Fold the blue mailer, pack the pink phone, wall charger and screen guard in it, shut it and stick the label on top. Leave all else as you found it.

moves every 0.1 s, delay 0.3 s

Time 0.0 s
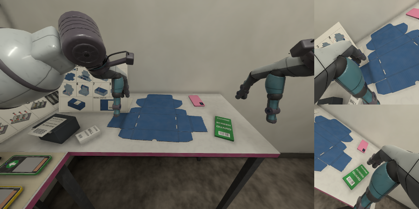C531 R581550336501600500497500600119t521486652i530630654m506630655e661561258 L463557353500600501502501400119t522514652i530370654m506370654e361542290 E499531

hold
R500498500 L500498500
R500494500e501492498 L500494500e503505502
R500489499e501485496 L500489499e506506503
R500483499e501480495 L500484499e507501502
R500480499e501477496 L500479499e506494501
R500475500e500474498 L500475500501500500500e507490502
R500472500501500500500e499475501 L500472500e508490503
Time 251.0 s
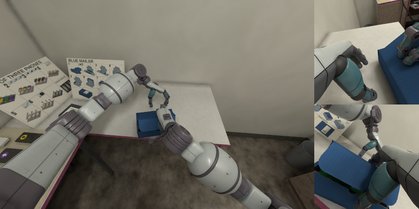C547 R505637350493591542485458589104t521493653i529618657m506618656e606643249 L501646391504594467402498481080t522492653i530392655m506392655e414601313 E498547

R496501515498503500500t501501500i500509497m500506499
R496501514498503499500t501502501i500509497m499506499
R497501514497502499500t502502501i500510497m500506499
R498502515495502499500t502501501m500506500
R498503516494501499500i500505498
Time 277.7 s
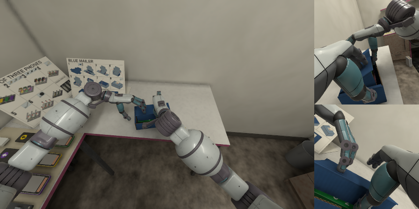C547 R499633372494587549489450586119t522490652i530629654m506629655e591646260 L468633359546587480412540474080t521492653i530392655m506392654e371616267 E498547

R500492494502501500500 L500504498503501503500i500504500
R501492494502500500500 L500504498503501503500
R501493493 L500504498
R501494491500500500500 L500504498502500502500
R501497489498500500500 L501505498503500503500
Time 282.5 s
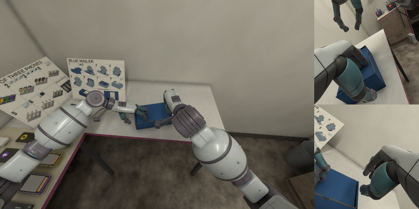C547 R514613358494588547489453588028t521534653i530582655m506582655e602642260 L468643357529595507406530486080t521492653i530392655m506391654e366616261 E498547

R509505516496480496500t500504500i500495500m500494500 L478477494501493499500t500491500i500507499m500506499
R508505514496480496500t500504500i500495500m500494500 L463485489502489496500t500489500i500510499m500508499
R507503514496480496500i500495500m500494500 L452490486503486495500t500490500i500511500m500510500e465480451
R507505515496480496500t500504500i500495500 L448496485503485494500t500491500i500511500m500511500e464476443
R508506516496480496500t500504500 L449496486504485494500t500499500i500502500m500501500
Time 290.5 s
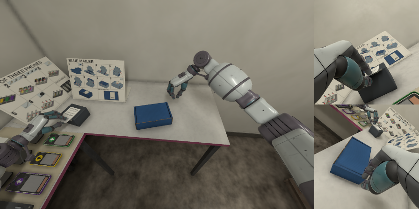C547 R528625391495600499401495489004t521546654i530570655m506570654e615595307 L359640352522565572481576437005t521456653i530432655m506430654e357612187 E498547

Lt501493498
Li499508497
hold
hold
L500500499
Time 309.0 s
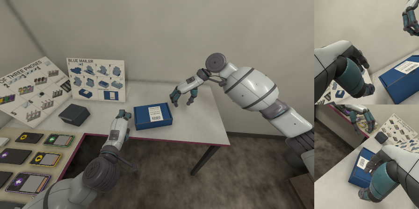C547 R534617367495600499401495489050t521523653i530593655m505593655e632594293 L462622334501569573499573431049t521477653i530407654m506407654e370630209 E498547

done
